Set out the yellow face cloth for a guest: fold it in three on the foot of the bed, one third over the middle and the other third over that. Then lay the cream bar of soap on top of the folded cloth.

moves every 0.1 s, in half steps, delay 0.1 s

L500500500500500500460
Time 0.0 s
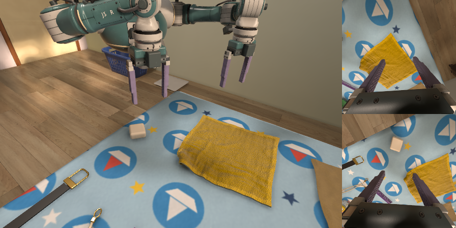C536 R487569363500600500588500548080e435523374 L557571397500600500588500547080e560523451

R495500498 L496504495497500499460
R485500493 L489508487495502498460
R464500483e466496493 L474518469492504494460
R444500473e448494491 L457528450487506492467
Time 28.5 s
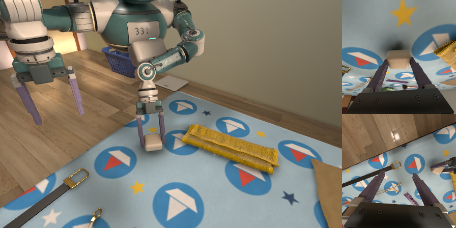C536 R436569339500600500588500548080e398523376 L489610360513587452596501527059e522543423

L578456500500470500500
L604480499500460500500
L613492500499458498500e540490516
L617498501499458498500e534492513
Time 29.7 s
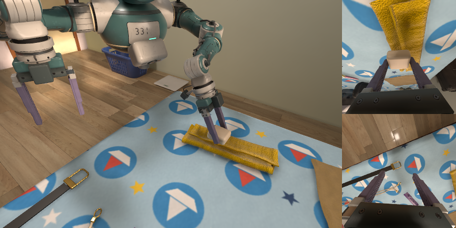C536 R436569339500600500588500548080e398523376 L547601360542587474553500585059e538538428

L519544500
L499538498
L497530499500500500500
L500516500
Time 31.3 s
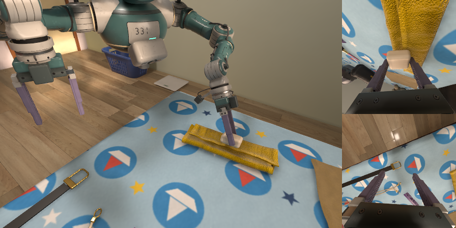C536 R436569339500600500588500548080e398523376 L555604357527579446544540581059e551542441

L510506492468500518500
L507514495475500513500
L502518499484500508500
L500520500
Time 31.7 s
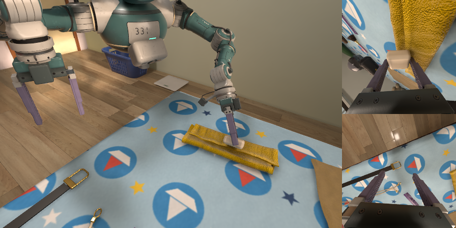C536 R436569339500600500588500548080e398523376 L557605356519570431538560571059e555547449

L500518500
L500512500
L500506500
hold
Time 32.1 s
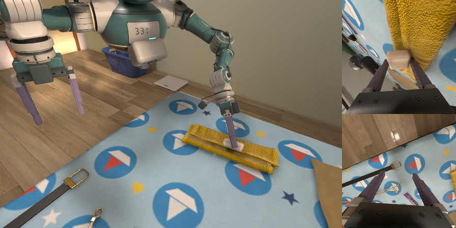C536 R436569339500600500588500548080e398523376 L557608356519569430538561570059e555550450

hold
L499502496
L495500491
L492500484
L489500481
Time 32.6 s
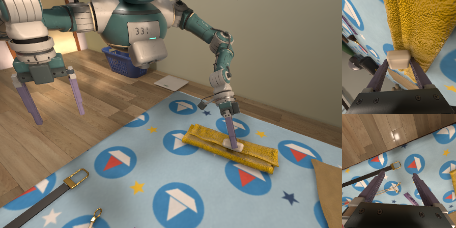C536 R436569339500600500588500548080e398523376 L556608355519569430538561570059e555550449

L488500479
L489500483499500503500
hold
hold
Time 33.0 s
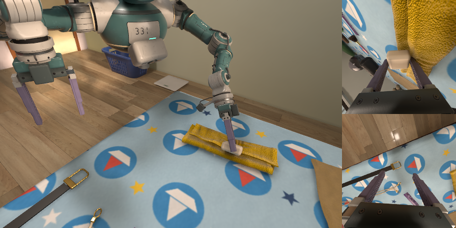C536 R436569339500600500588500548080e398523376 L554608352519569430537561570059e552550446

hold
R511502502499498498460 L499492498503500497500
R525506506497496497460 L500482500511500494500e501474485
R552512513493492492460 L505466507521500488500
R574516518490488489500 L512456517528502484500
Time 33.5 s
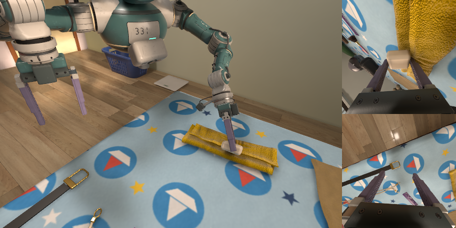C536 R438570339501600499587500549080e398524376 L554607352520571432538558572059e552548445

R594522524486486486460 L522464531529508481500
R603524527486486486468 L528480543527516480500
R609524531486484484500 L536490553527522480500
R609524531486484484500e536510489 L540494558527524480500
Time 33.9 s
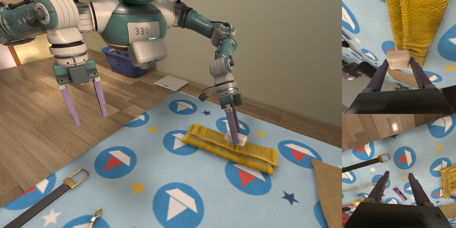C536 R454574343509599491583497556050e402526375 L558600357526579444548539578059e554540443

R608524529483484483500e537508491 L541496562525522480500
R608524529484484485500 L541496562525522480500
R608524529486482484500 L541496562525522480500
R609524531486482484500 L542494557525522480500
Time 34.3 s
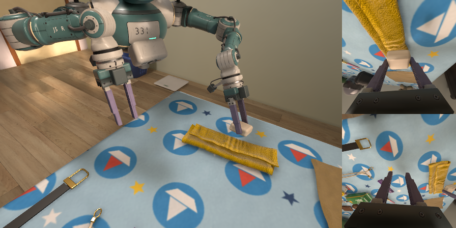C536 R476578349520596482576496565036e410528373 L565599369529584454564519574059e559536449

R608524529485482482500 L534496547520518484500
R608522529483484483500 L522496532513512489500
R608524529484484485500 L511498517507506495500
R608522529484484485500
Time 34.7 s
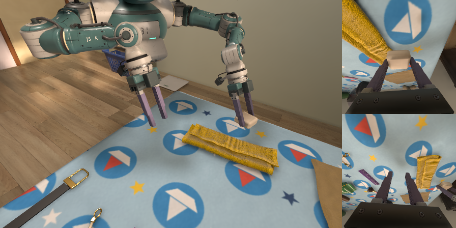C536 R497583355533591476567495574036e422533372 L572599378533586462574501567059e562533454

R608522529486484484500
R608522527485484482500e566522519
R606524528482482481500e568520523
R608526527481480481500
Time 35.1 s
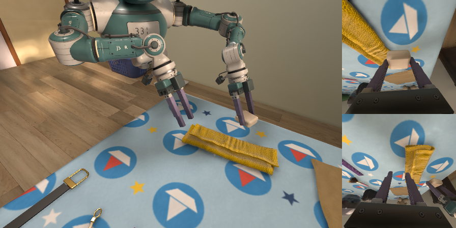C536 R518587361545585472558496581036e436537375 L572598379533587463575500566059e562533455

R599532522483484483500 L500500500
R587540511486488486500
R564554496489494487500
R545564484492498490500
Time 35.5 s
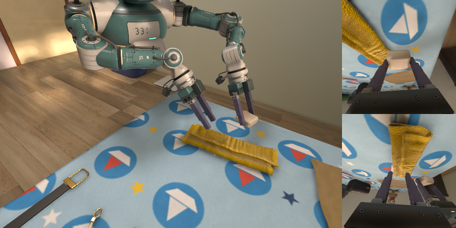C536 R538594366557576469549499587036e448543381 L572598379533587463575500566059e562533455

R526556478495500491500
R512538481
R504520488
hold
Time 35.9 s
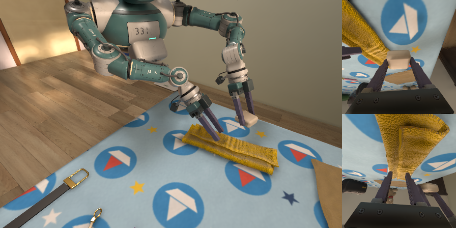C536 R545604363562571467548500588036e453549387 L572599379533587463575500566059e562533455

hold
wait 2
R499500498
R499500496
hold
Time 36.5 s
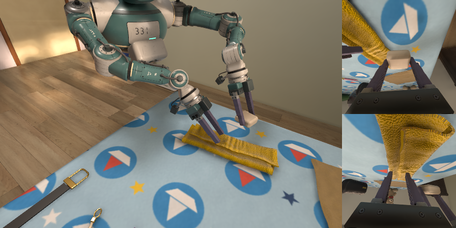C536 R545605363562571467548500588036e454549388 L572599379533587463575500566059e562533455

R499500498499500498500
hold
hold
hold
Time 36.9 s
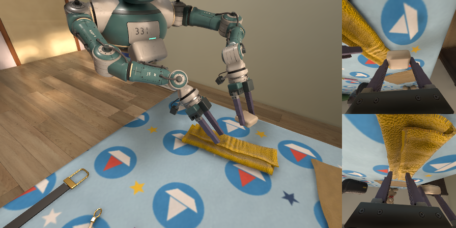C536 R544605363562570466548500588036e453550387 L572599379533587463575500566059e562533455

R501514502
R501526502
R501536504
R503534501
R502532499
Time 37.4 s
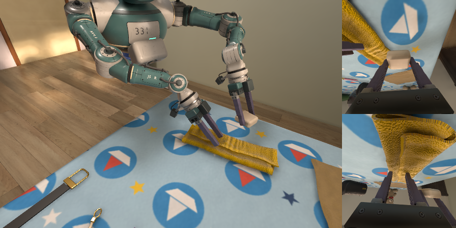C536 R545609363562571466548500588036e454552389 L572599379533587463575500566059e562533455

R500526500
hold
hold
hold
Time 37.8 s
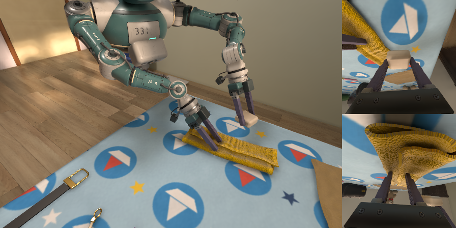C536 R545614363563570466548500588036e455554391 L572599379533587463575500566059e562533455

R500498500
R500496500501500502490
R500496500
hold
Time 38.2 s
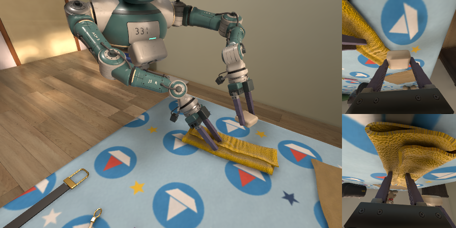C536 R545613363562571467548500588036e455554391 L572599379533587463575500566059e562533455

R500498500
hold
hold
hold
R499500498500500500490
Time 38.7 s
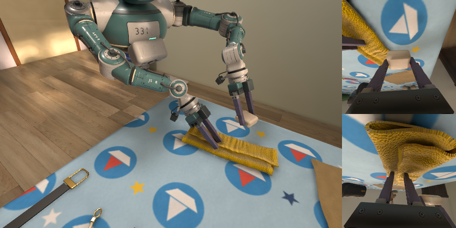C536 R545613363562571467548500588027e455553391 L572599379533587463575500566059e562533455

hold
R500500500
hold
R500500500500502500492
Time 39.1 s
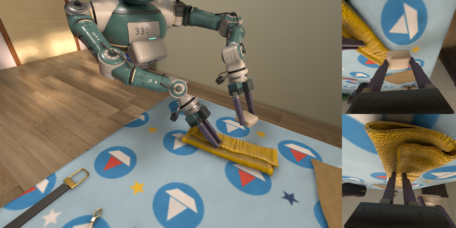C536 R545613363562571467548500588017e455553391 L572599379533587463575500566059e562533455

hold
hold
hold
R500500500498498501495
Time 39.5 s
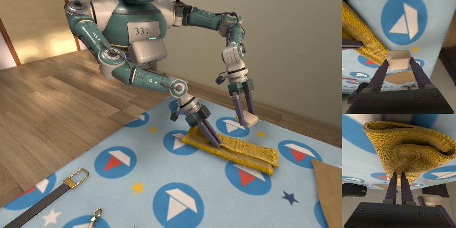C536 R545613363562571466548500588009e455553391 L572599379533587463575500566059e562533455

R500500500498498501495
R499500498500500500500
hold
hold
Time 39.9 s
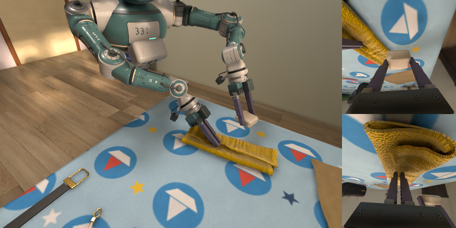C536 R545613363562571466548500588006e455553391 L572599379533587463575500566059e562533455

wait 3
R501490502
R501478504
R503464503
R501458502e493476481
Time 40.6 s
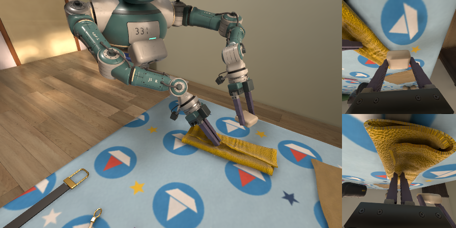C536 R545611363562571466548500588006e455553390 L572599379533587463575500566059e562533455

R497462497
R490474489
R484492480
R482508481
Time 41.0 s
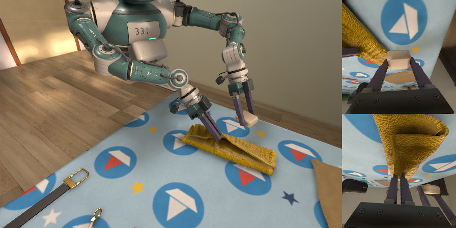C536 R544604363562571466548500588006e453549387 L572599379533587463575500566059e562533455

R486520484
R488524485
R492524488
R492520490
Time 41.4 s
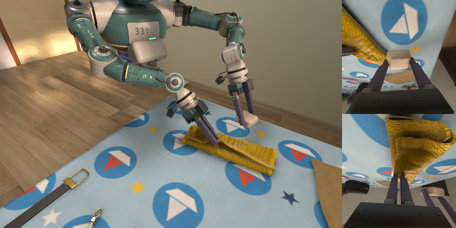C536 R541607359562571466548500588006e451550386 L572599379533587463575500566059e562533455

R496514495
hold
hold
hold
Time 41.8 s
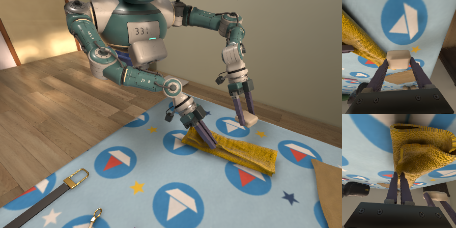C536 R540610358562571466548500588006e450552386 L572599379533587463575500566059e562533455

hold
hold
hold
R503498501
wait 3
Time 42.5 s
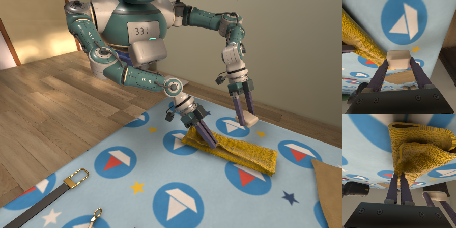C536 R541609358562571466548500588006e451552386 L572599379533587463575500566059e562533455

hold
L495500493500506500500e499492498
L493500486500514500500
L483500470499528498500
L477500459500542500500
L469500449500552500500
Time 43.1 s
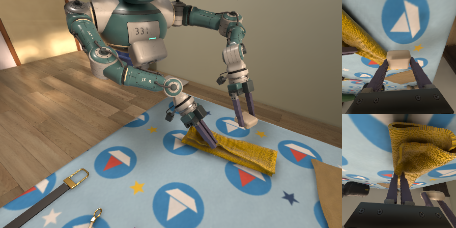C536 R541609358562571466548500588006e451551386 L571599377530587460580500559059e561532454

L466500446500556500500
L465502443499558498500
L465502444497558499500
L468504452498558501500
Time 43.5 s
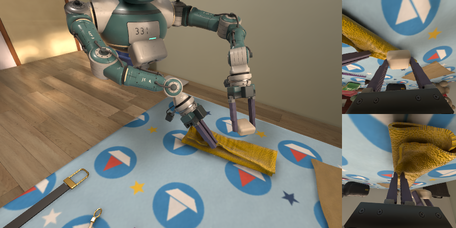C536 R541609358562571466548500588006e451552386 L564599366513587452596500527059e559534449

L473508461500556500500
L478522468499540498500
L484536474499522498500
L490546484
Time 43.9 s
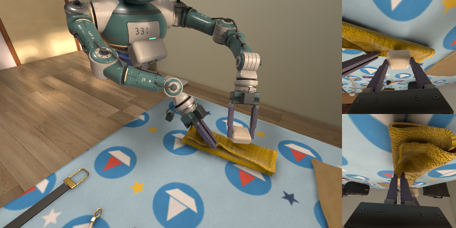C536 R541609358562571466548500588006e451552387 L559601358496587450600501492059e553538442

L495544493
L500536500
L503526501
L502514499
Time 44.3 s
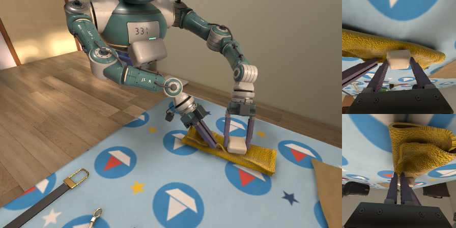C536 R541609358562571466548500588006e451551387 L557610356494587450599500489059e548543438

L500506500500502500500
hold
hold
hold
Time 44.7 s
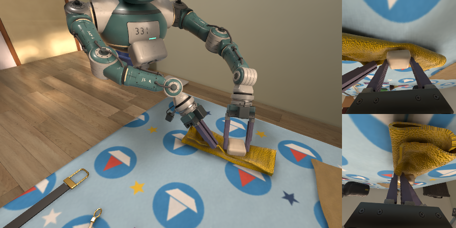C536 R541609358562571466548500588006e451551387 L558611356494587450599500488059e547544437

hold
R500500500500500500519
hold
hold
L500500500
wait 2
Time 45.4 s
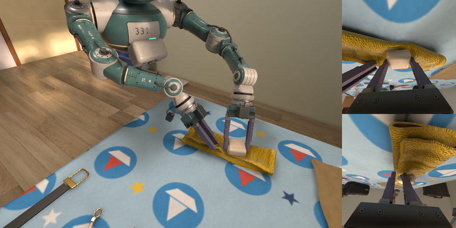C536 R541609358562571466548500588023e451551387 L558611356494587450599500488059e547544437

hold
hold
L500502500500500500513
hold
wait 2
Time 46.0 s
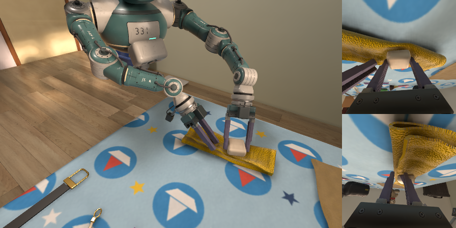C536 R541609358562571466548500588025e451551387 L558611356494587450599500488059e547544437

hold
hold
R498496501 L501492504
R494486502 L501482510
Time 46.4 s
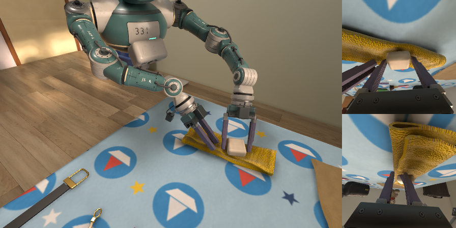C536 R541609358562571466548500588025e451551387 L558612356494587450599500488072e547544437

R487472507 L502462518500500500508
R481456511 L502440525e546456539
R471442515500500500540 L504420530
R464430519500500500540e456466465 L504410530
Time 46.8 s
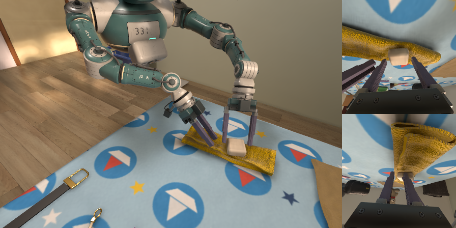C536 R538604359562571466548500588025e447550383 L558605359494586450599500488072e553540442

R458428524500500500540 L501418527
R458434524500500500540 L500440519
R464446519500500500540 L500464511
R475462513500500500540
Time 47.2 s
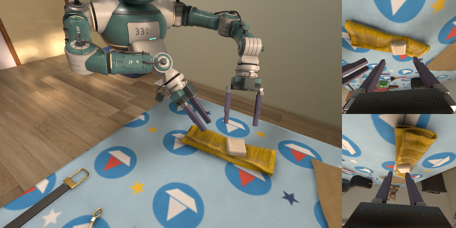C536 R531591364562570466548500588040e438544377 L559589364494586450599500488080e559531449

R486480507
R495492504
hold
hold
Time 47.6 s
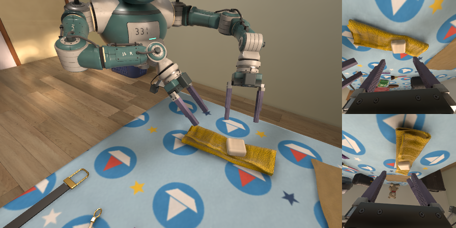C536 R527586365562570466548500588076e435542376 L559588365494587450599500488080e560530450

hold
L500500500
hold
hold
